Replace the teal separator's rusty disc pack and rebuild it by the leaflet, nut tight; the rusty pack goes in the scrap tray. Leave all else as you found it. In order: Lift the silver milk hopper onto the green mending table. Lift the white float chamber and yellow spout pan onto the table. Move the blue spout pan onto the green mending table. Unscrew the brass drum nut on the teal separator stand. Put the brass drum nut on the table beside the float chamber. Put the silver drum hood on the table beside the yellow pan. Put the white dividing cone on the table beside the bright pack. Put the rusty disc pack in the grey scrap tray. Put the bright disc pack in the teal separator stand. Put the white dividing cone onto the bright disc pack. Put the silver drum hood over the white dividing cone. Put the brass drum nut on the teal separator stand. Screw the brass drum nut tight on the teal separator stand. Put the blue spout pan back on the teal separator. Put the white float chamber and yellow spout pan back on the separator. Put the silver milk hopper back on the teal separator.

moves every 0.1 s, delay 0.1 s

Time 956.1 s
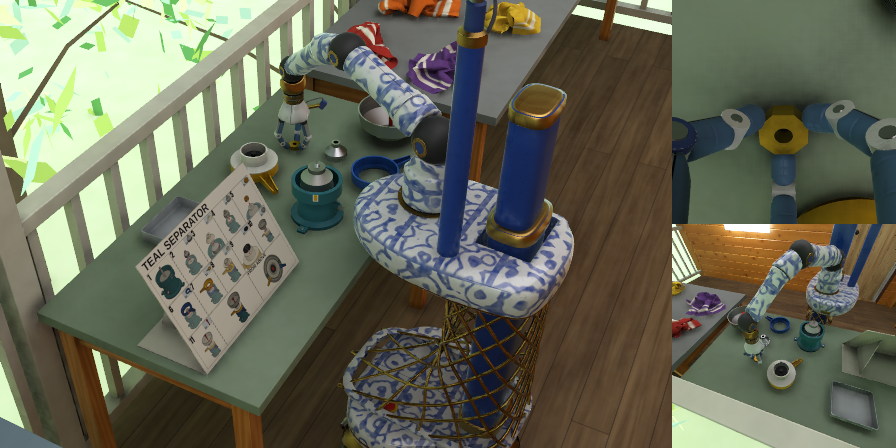C540 R470870797500600500481500402032t500477646i520511646m478512647e506761739

R500496500t500494500i505503500m496503500
R500488499t500488501i511506501m490506500
R501477497t500487501i513508501m488507500
R503466488t500490501m491505500
R505460477
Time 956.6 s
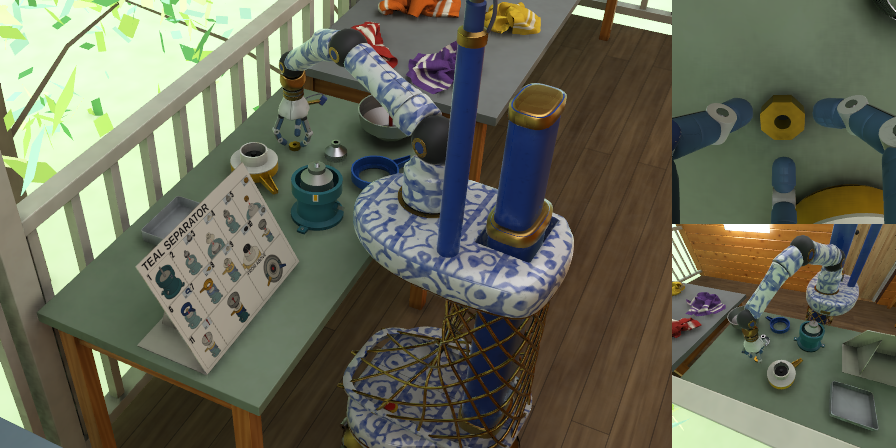C540 R470863796500600500481500402056t500464646i531517646m469518646e507753737

R508459466
R510462459t500499500
R510466456
R511468454
R511471452e511461464
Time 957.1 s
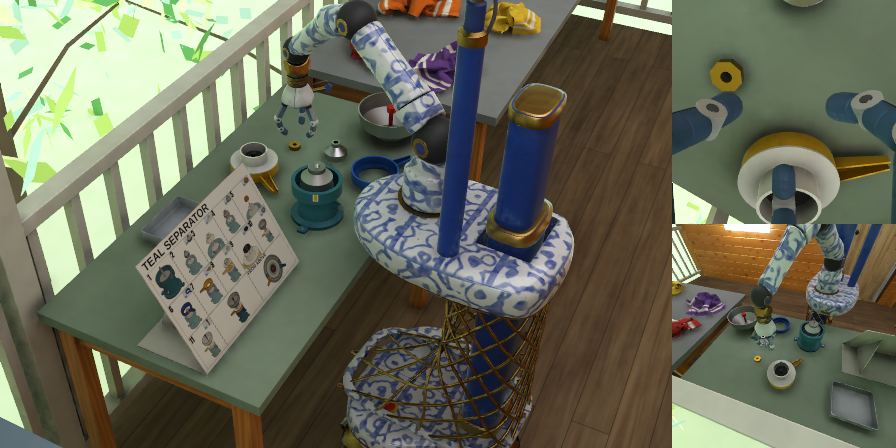C540 R474843776500600501481501402063t500461646i534520646m466520646e513727721

R511472451
R511474450499501499500
R512476450
R512478449
R512479448498500500500
